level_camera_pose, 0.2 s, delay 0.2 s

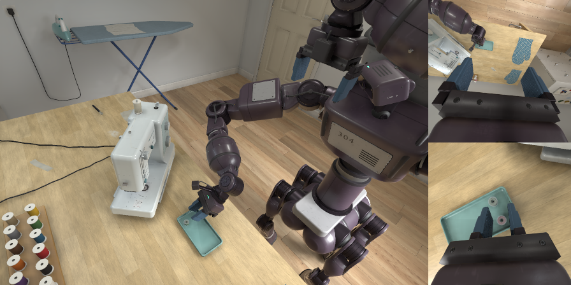R -2 748 471, -68 69 -25, -34 0 94, 31. L 244 208 459, 0 100 0, 61 0 -79, 94. Camera 786, 6 65 76, 100 -9 0
R499687368432569475466500594031 L561552365500600500561500421094

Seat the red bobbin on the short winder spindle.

R499690368432569475466501594031
